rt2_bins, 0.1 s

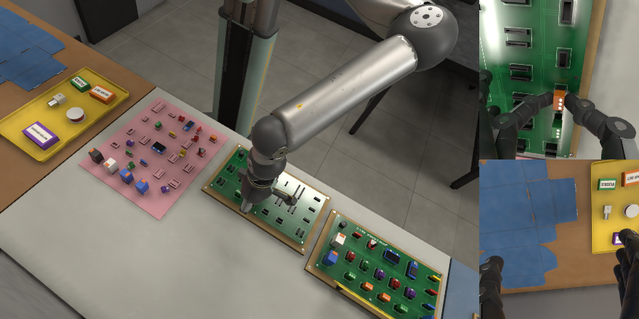R 536 -448 334, 0 0 -100, 0 100 0, 126, tips 0 -75 145, 23 74 147, 0 74 147, -23 74 147. L 466 411 43, -10 0 -100, 99 4 -10, 9, tips 0 14 144, 23 -80 145, 0 -12 147, -23 -78 145. Base. Camera 795 484 728, -51 -21 -84, -56 82 13

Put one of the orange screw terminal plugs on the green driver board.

0 128 128 128 128 128 128 0 128 128 128 128 128 128 128 128 128 128 128 128 128 129 129 128 128 128 236 128 128 128 128 128 128 128 127 128 128 128 128 128 128 128
